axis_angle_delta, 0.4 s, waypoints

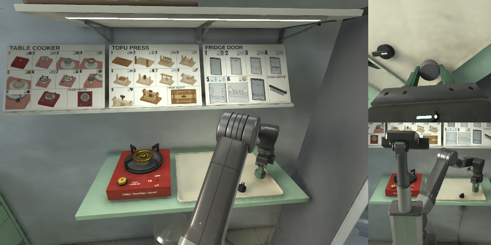R 562 -442 46, 0 0 -100, 77 -64 0, 49. Base. Head -5 24. Camera -76 -11 619, 91 -8 -41, -9 -100 0

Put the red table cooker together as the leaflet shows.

position: -0.9 15.6 4.9; rotation: -0.63 0.21 0.74 0.1; gripper: 3.9
base: 0.0 0.0 0.0
